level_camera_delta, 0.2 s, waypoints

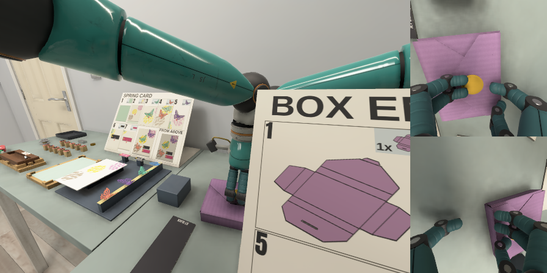R 158 239 330, -13 95 -27, -38 -30 -88, 51, tips 0 -35 132, 12 33 133, -12 33 133. L 85 233 282, 2 100 7, 40 -7 91, 33, tips 0 26 130, 12 -24 130, -12 -24 129. Base. Camera 262, 0 30 95, 100 0 0

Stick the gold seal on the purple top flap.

R501503500501500500499t500501500i500497501m500500501 L500502501500500500501t500500500i500499501m500498502 B500500500
